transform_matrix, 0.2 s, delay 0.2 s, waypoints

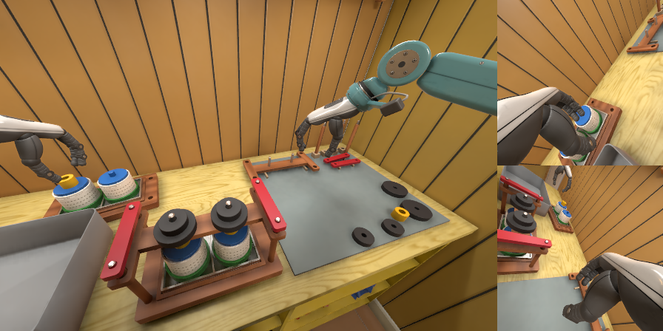R 543 -236 256, 0 -1 -100, 63 77 -1, 51, tips 15 14 124, 21 80 125, 4 80 125. L 540 358 252, 1 0 -100, -99 13 -1, 44, tips 15 -18 124, 21 -77 125, 4 -77 125. Base. Head -8 36. Camera 187 -5 479, 80 -12 -59, -14 -99 1
right matrix: -0.773 0.634 0.001 0.543 0.634 0.773 -0.009 -0.236 -0.007 -0.007 -1.000 0.256; gripper: 0.051; thumb: 0.015 0.014 0.124; index: 0.021 0.080 0.125; middle: 0.004 0.080 0.125
left matrix: -0.132 -0.991 0.007 0.540 -0.991 0.132 -0.004 0.358 0.003 -0.008 -1.000 0.252; gripper: 0.044; thumb: 0.015 -0.018 0.124; index: 0.021 -0.077 0.125; middle: 0.004 -0.077 0.125
base: 0.000 0.000 0.000
head: -0.139 0.627

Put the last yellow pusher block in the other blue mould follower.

right matrix: -0.772 0.636 0.000 0.544 0.636 0.772 0.002 -0.242 0.001 0.002 -1.000 0.254; thumb: 0.015 0.013 0.124; index: 0.021 0.079 0.125
left matrix: -0.133 -0.991 0.007 0.540 -0.991 0.133 0.003 0.351 -0.004 -0.006 -1.000 0.254; thumb: 0.015 -0.017 0.124
base: 0.014 -0.090 -0.156
head: -0.141 0.627
